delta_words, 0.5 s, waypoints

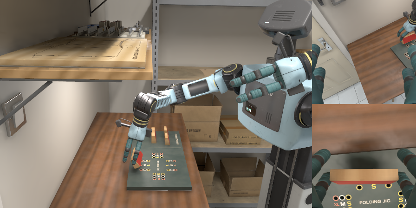R -87 550 912, -25 97 1, 6 0 100, 88, tips 19 -52 131, 19 52 131, -19 54 130, -19 -54 130. L 201 177 582, -87 45 21, 35 26 90, 112, tips 19 66 131, 19 -66 131, -19 -66 131, -19 66 131. Base. Camera 635, 1 35 94, 100 -2 0

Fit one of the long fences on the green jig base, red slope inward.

R right 17 up 5 away 6 tipaway 1 ccw 2 tipleft 23 open 1t500500500i500500500m500491502r500508502 L right 0 tipaway 0 B500500500
